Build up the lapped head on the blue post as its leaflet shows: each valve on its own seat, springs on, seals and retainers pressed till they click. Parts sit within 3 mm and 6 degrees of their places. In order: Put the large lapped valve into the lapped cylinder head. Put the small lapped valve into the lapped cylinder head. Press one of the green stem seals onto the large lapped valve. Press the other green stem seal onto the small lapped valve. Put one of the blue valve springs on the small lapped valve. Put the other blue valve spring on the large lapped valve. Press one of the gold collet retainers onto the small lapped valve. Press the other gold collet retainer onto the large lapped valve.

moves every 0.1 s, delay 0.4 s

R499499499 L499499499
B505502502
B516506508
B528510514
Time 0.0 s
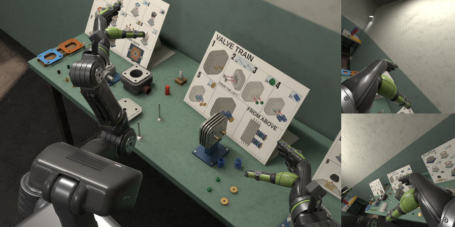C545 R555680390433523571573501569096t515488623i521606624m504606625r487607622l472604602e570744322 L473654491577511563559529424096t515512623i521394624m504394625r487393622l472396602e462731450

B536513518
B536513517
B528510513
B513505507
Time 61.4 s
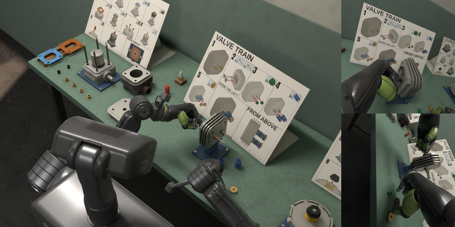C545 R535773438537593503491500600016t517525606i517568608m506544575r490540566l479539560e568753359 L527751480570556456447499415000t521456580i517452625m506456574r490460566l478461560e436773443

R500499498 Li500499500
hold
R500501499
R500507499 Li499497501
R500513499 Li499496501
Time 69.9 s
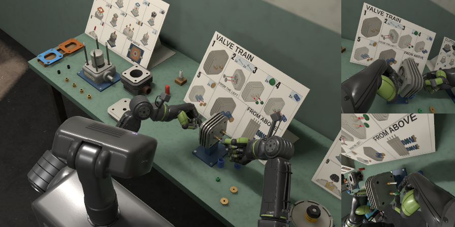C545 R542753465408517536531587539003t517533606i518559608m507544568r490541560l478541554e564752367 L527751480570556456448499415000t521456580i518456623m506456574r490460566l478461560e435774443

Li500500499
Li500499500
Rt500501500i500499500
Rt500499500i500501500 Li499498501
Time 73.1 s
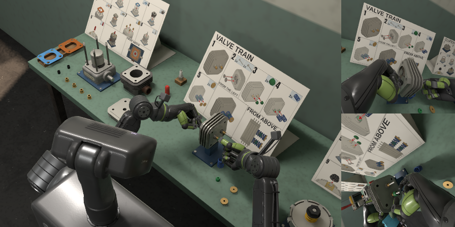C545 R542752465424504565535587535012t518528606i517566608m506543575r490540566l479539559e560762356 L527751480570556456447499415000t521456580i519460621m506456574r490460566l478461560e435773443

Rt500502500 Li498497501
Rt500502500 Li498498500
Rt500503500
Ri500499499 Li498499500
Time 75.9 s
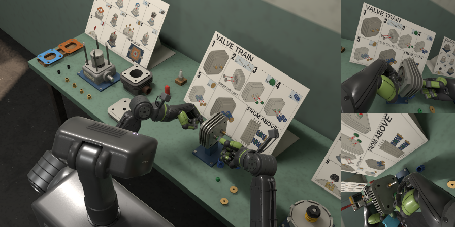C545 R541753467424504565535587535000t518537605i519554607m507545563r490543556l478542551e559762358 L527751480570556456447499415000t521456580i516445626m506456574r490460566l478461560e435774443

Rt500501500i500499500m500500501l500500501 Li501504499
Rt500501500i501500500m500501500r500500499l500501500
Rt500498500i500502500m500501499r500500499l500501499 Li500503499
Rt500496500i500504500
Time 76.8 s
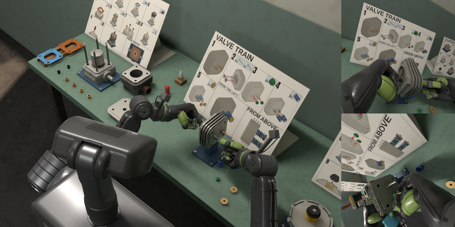C545 R541753467424504565535587535001t518535606i519556608m507546563r490543556l478542551e559762358 L527751480570556456447499415000t521456580i517452625m506456574r490460566l478461560e435774443

R497498500m500499504r500500502l501498503
R495498502m500499503r500500502
R495498504r500500502l500500502
R496499503r500500502
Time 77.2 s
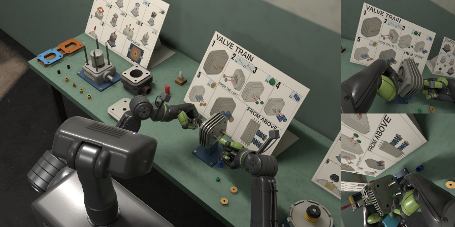C545 R541753467424504565535587535012t518528607i518566608m507545569r490540561l479540555e559762358 L527751480570556456447499415000t521456580i517452624m506456574r490460566l478461560e435774443

R498499501r500500502
R499499499l500501501
hold
hold
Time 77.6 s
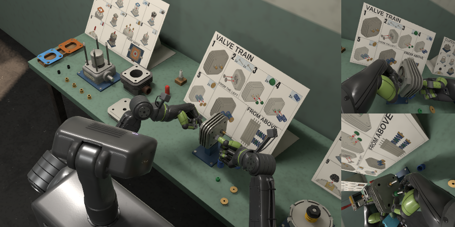C545 R539752468424504565535587535012t518528607i518566608m507544574r490540563l479538558e559762359 L527751480570556456448499415000t521456580i517452624m506456574r490460566l478461560e435774443

Rt500505500i500495500
hold
Ri500495500
Ri501495500 Li500501500
Rt500501500i501495500
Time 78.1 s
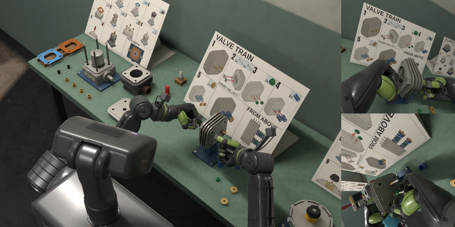C545 R539752469424504565535587535012t518528607i518566608m507544574r490540566l479539560e559762360 L527751480570556456447499415000t521456580i517452624m506456574r490460566l478461560e435774443

Rt500502500i500501500
Rt500499499i500498499
Rt500502498i500496498m500500498r500500498l500500498
Rt501504497i501493496m500500497r500500497
Ri501494497m500500497l501500497
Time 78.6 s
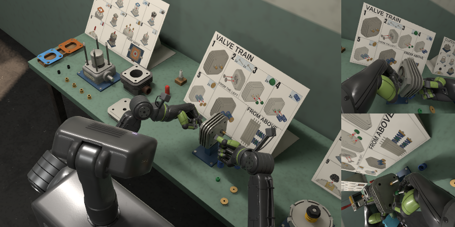C545 R539753469424504565535587535004t518533607i518560609m507544574r490540566l479539560e559762359 L527751480570556456447499415000t521456580i517453624m506456574r490460566l478461560e435774443

R500498498t500505498i501493497m500500497r500500497
R502498497m500500497r500500497l501501498
R503498496m500500497l500500498 Li500499500
Rt501504498m500500497r500500497l500500498
Rt501503498i501495497
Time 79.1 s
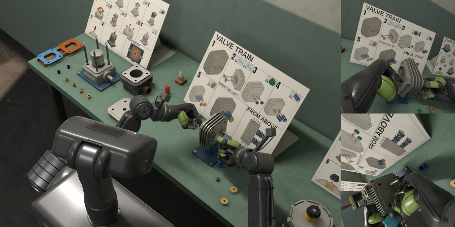C545 R539753469424504565535587535002t518534605i518559608m507544571r491540563l479539557e558762359 L527751480570556456447499415000t521456580i517453624m506456574r490460566l478461560e435774443

R501498497t500501499i500498499m500500501r500501500l500501500
Rt500499500i500501500r500500502l500500501
Rt500496502i500503500
Rt500494502i500505500 Li499497501
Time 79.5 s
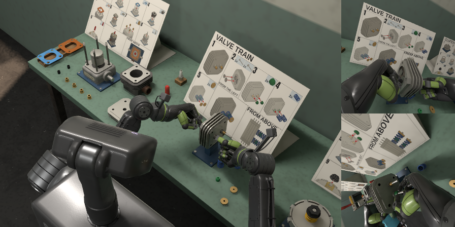C545 R539753468424504565535587535002t517534606i518559608m507544567r491540559l479540554e559762359 L527751480570556456447499415000t521456580i518454624m506456574r490460566l478461560e435774443

Rt500495501i499506500m500500503r500500502l500500502
Rt500497499i499504499m500500504r499500503l500499502
Rm500500504r499501503l500499503
R501499498r500500502l500500502
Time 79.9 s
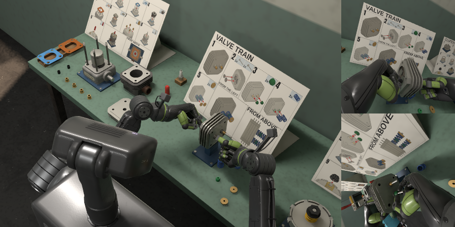C545 R539752468424504565535587535005t518532607i518561608m507544568r491540561l479540555e559762359 L527751480570556456447499415000t521456580i518454624m506456574r490460566l478461560e435774443

R506499493m499500502r500500502 Li499497501
R511499489r500500502l500500501
R512499488
R510498489
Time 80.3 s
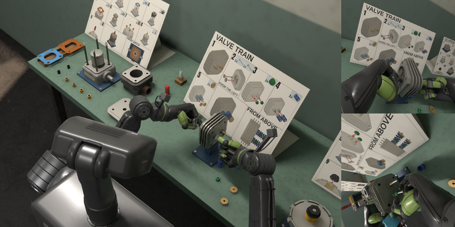C545 R539752468424504565535587535011t518528606i517566608m507544572r490540564l479539557e559762359 L527751480570556456447500415000t521456580i517453624m506456574r490460566l478461560e435774443

R505499493
R502499497
Li500499500
hold
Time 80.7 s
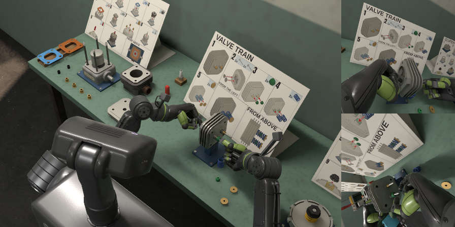C545 R543752464424504565535587535012t518528606i517566608m506543574r490540566l478539559e560762356 L527751480570556456447499415000t521456580i517451625m506456574r490460566l478461560e435774443

hold
R503499496499500498500 Li499497501
R506498493499499496500t500497500i500502500 Li499496501
R506498492497497492500 Li499497501
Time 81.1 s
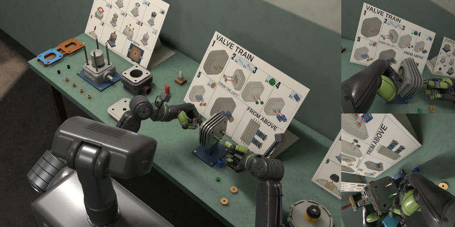C545 R544752463424504565535587535012t518528606i517566608m506543574r490540566l478539559e561762355 L527751480570556456447499415000t521456580i517451625m506456574r490460566l478461560e435774443

R503499494495496488500 Li500499500
R501500494494495485500 Li500501500
R501501494494494484500
R500502493493494483500
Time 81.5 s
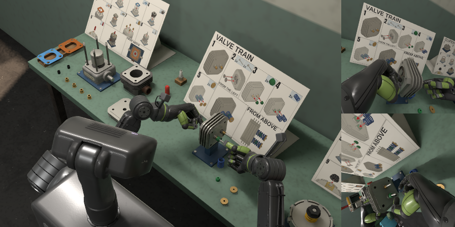C545 R546752462424507565538586534013t518528606i517567608m506543574r490540566l478539559e562762354 L527751480570556456447499415000t521456580i517449625m506456574r490460566l478461560e435774443

R498503493493494483500 Li501504499
R496504493493494483500 Li501505498
R496506493493494483500 Li501505498
R495506492493494483500e507486507 Li501505498
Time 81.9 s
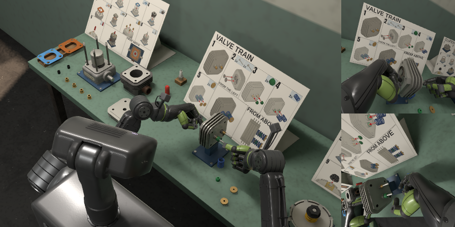C545 R547754459423531556554578530016t518525606i517568608m506543574r490540566l478539559e567756356 L527751480570556456447499415000t521456580i517449625m506456574r490460566l478461560e435774443

R495506492493494483500 Li500502500
R495507492493494484500 Li500501500
R494508493493494484500 Li500503499
R494509493493494483500
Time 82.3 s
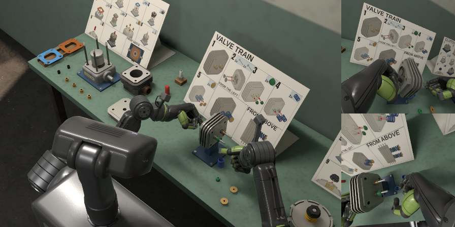C545 R545757456430555545570566528016t518525606i517568608m506543574r490540566l478539559e570750359 L527751480570556456448499415000t521456580i517452624m506456574r490460566l478461560e435774443

R494508494493494483500
R495509493493494483500
R495509493493494483500
R495509494494494483500
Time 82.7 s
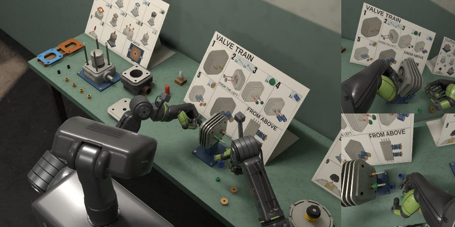C545 R544761453441573534580552529016t518525606i517568608m506543574r490540566l478539559e571745362 L527751480570556456447499415000t521456580i517453624m506456574r490460566l478461560e435774443

R495509495494495483500 Li500502499
R495509494493495483500
R496509494493494484500
R497509495493494484500e495490513 Li501504499
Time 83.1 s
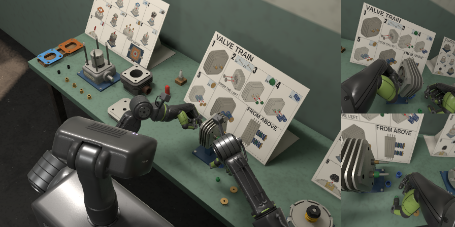C545 R542767450461590519589531532016t518525606i517568608m506543574r490540566l478539559e571742367 L527751480570556456447499415000t521456580i517453624m506456574r490460566l478461560e435774443

R497508496494495485500e497486513
R498506496495496488500e498486511
R499504497497497492500e498489508 Li500501500
R499502498498498496500e499494504 Li499500500
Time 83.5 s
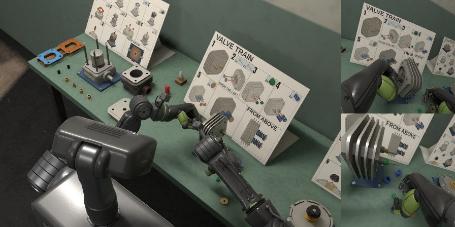C545 R541771447484598507592513538016t518525606i517568608m506543574r490540566l478539559e568739372 L527751480570556456447499415000t521456580i517453624m506456574r490460566l478461560e435774443

R500500498 Li499499500
R500499498500500500500
hold
R500500499
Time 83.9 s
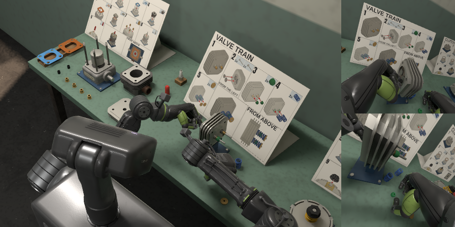C545 R541774447499600500591501542016t518525606i517568608m506543574r490540566l478539559e568734377 L527751480570556456447499415000t521456580i518454624m506456574r490460566l478461560e435773443

R501505500e501496501
R502511501e502492502 Li499498501
R502512501
R501510500 Li499497501
R500509499 Li499497501
